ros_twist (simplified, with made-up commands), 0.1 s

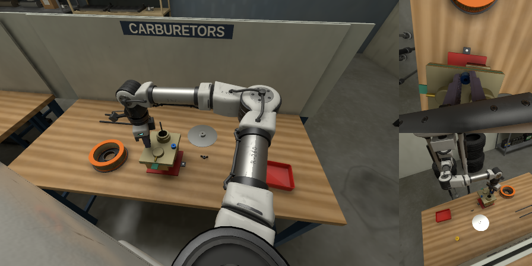R 528 402 138, -1 1 -100, 77 63 0, 17. Base. Head 26 47. Camera 242 35 639, 61 30 -73, 44 -90 0

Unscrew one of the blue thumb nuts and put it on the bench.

twist: {linear: {x: -0.004, y: 0.000, z: 0.001}, angular: {x: 0.00, y: -0.02, z: 2.00}}
gripper: {position: 0.000}
cmd_vel: {linear: {x: 0.000, y: 0.000}, angular: {z: 0.00}}
head: {pan: 0.00, tilt: 0.00}
